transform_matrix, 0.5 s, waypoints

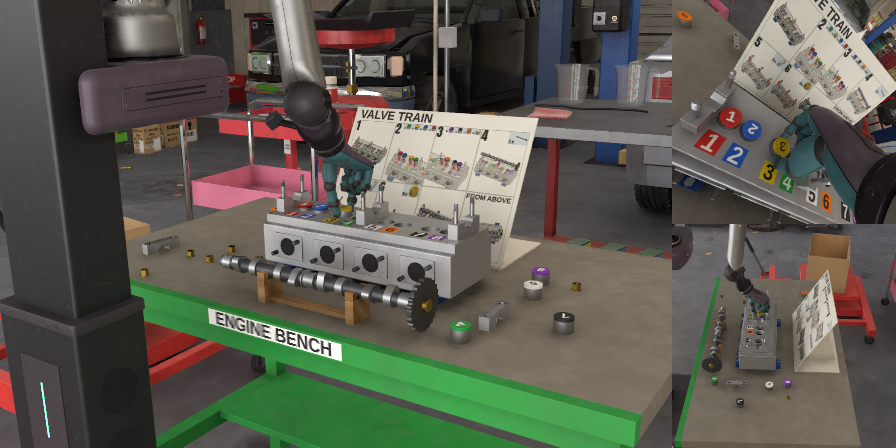R 461 -61 125, 0 0 -100, 100 -1 0, 15, tips 15 27 124, 15 67 125, 7 45 62, -10 43 56, -22 42 51. Base. Camera -714 -904 499, 78 57 -27, 58 -81 -3
matrix: 0.011 1.000 0.000 0.461 1.000 -0.011 -0.001 -0.061 -0.001 0.000 -1.000 0.125; gripper: 0.015; thumb: 0.015 0.027 0.124; index: 0.015 0.067 0.125; middle: 0.007 0.045 0.062; ring: -0.010 0.043 0.056; little: -0.022 0.042 0.051
base: 0.000 0.000 0.000

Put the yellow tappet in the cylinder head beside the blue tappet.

matrix: 0.011 1.000 -0.001 0.461 1.000 -0.011 -0.002 -0.061 -0.002 -0.001 -1.000 0.126; gripper: 0.026; thumb: 0.015 0.014 0.124; index: 0.015 0.080 0.125; middle: 0.007 0.045 0.065; ring: -0.010 0.042 0.058; little: -0.022 0.041 0.052
